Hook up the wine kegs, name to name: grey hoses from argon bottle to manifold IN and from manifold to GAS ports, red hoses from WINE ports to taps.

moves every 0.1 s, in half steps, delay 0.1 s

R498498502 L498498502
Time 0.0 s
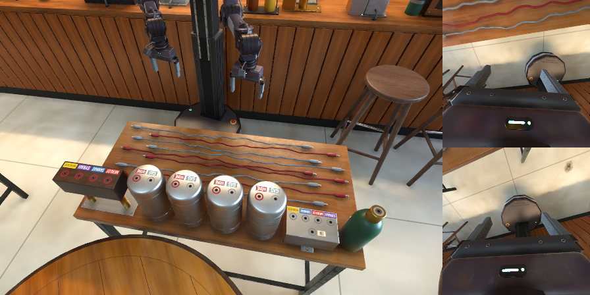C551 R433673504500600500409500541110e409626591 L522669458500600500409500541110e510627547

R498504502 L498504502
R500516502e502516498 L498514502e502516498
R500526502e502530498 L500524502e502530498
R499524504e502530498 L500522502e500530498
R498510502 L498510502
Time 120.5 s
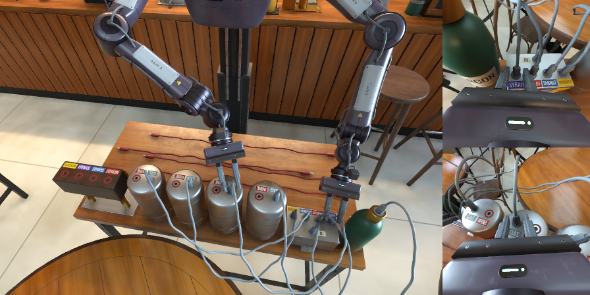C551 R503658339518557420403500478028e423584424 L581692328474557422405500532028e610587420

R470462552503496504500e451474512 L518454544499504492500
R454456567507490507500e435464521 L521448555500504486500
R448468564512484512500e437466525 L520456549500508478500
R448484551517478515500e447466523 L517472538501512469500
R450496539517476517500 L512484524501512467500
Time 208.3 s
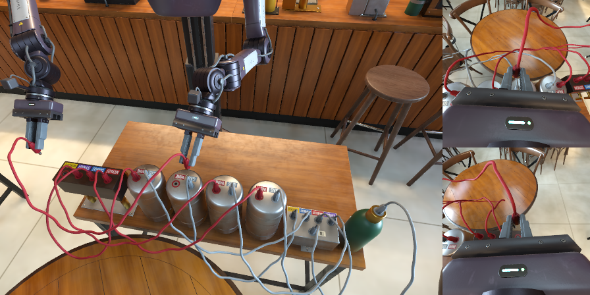C551 R368631359491558419401500511015e342565481 L471630343471558424406500535015e530622461

R510574511498500500500 L459566521
R508556509 L482554515
R506536509 L495532509
R503516508 L503512506
hold
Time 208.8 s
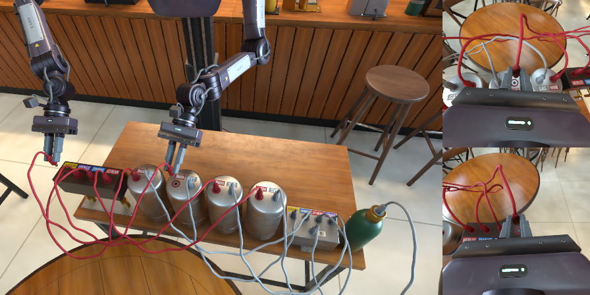C551 R370647361491557418401500511015e344569478 L460645347471558424406500535015e530623462

L503498504
hold
hold
hold
R502496502 L502498502
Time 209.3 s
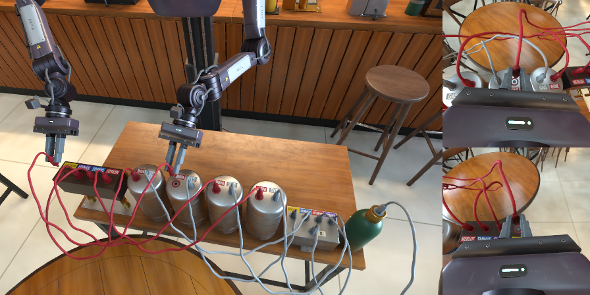C551 R370648361491557418401500511015e344570478 L461645347471558424406500535015e530624463

hold
hold
hold
hold
R500514502 L503514504
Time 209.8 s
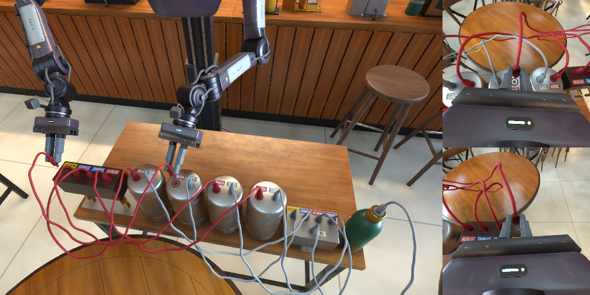C551 R370648361491557418401500511015e344570478 L461645347471558424406500535015e530623463

R500528502 L501528504
R503534504 L501534504
R502530502 L502532502
R503524504 L502524502
R502516502 L502516502
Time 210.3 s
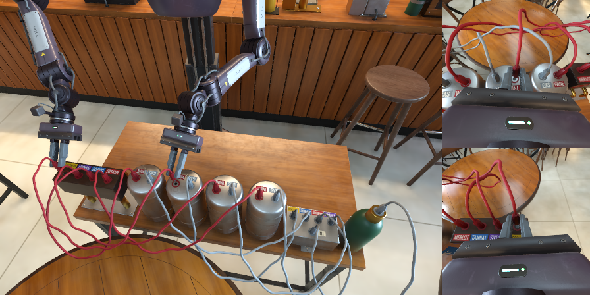C551 R370655361491557418401500511015e345573476 L460652347471558424406500535015e529624464

R503514504 L503512504
R503512504 L503514504
R502512502 L502516502
R502516502 L503518504
R502516502 L501518504
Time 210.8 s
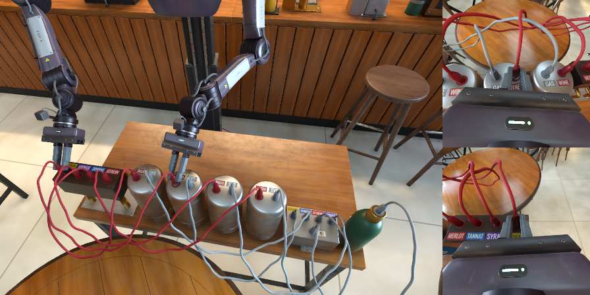C551 R370659361491556418401500511015e346575475 L461656347471557423406500535015e529624464

hold
hold
R503532506506500499500 L503534508
R504548512508500499500e511510484 L504548512508500497500
R507548515 L507550515
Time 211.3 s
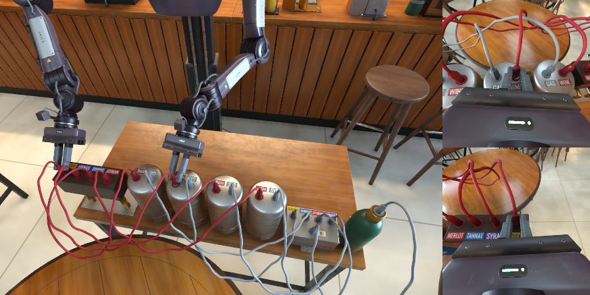C551 R370660361490556418401501512015e347576474 L461657347471556422406500535015e529624464

R507554517512498500500 L507554515513502494500
L507556515515502493500
hold
hold
R507544515 L506544513
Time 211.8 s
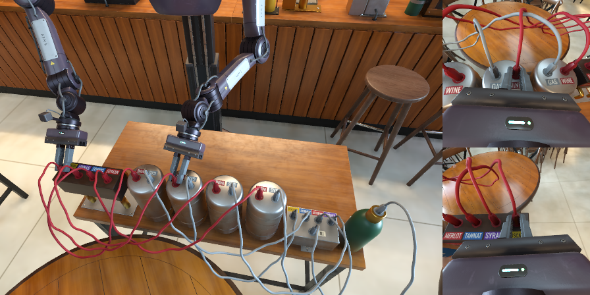C551 R370661361490554417401501513015e348577473 L461659347470554421406500535015e529624464

R504526510512496500500 L503528508513500494500
R503508504510496500500 L501510504510500496500
R502500502506498501500 L502500502
R502494502 L502496502
R502492502 L502494502
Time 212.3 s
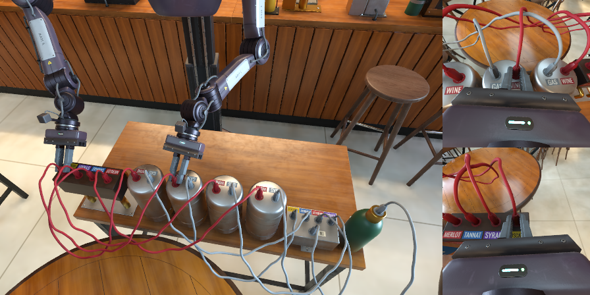C551 R370661361491557418401500512015e347576473 L461659347471556422406500535015e529624464

hold
hold
R502492502498500500513 L502494502500500500513
hold
hold
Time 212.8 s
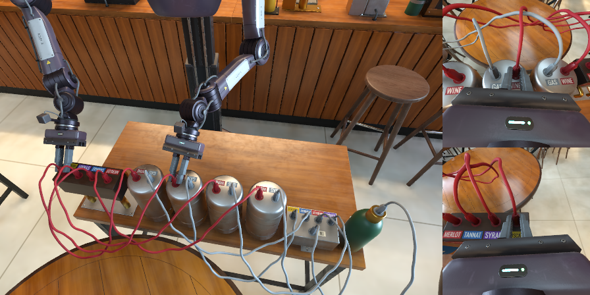C551 R370661361491558419401500511015e347575474 L461659347472558424406500535015e529624464

hold
hold
hold
R504500510 L503496508
R506490521 L507488519
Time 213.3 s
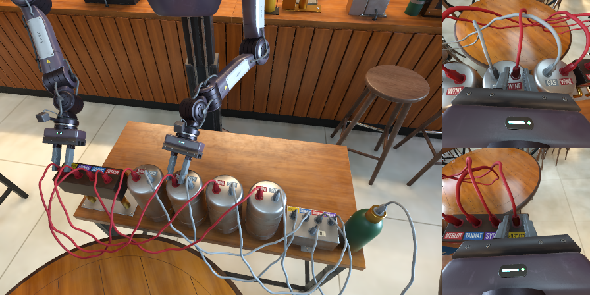C551 R370660361491557418401500511028e347575474 L461658347472558424406500535028e529624464

R507474539 L517476538
R510458559 L524460557
R513454575 L526454571
R513458579 L527458577
R513466577 L525468575
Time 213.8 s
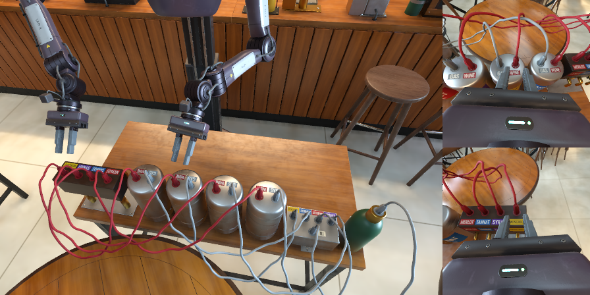C551 R372652375491557418401500511028e341570485 L465649361471558424406500535028e536626472

R514474573 L522476569
R512484559 L518484558
R509490539 L513490540
R506494521 L508494521
R504498510
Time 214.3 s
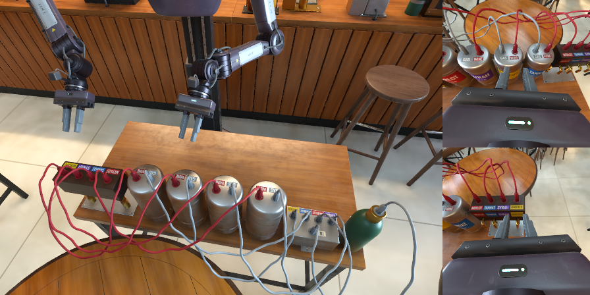C551 R374646391491557418401500511028e338565499 L470644376472558424406500535028e546627484

L502500502
hold
hold
hold
hold
R503498504 L505500503
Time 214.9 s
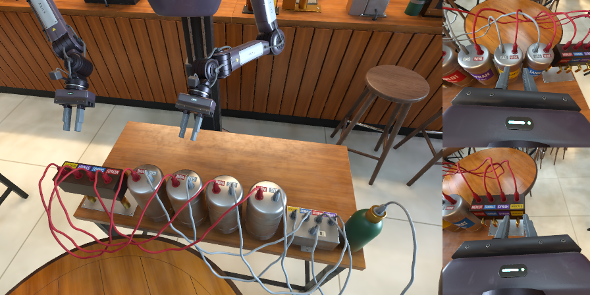C551 R374646391491557418401500511028e338565499 L470644376472558424406500535028e546627484

hold
hold
hold
hold
hold
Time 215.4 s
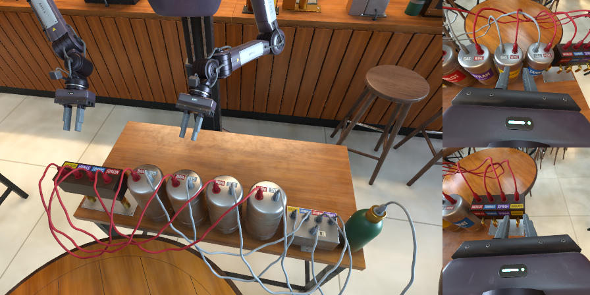C551 R374646391491557418401500511028e338565499 L470644376472558424406500535028e546627484

hold
hold
hold
hold
hold
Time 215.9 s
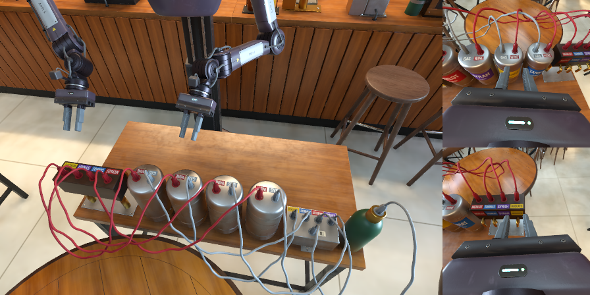C551 R374646391491557418401500511028e338565499 L470644376472558424406500535028e546627484

done
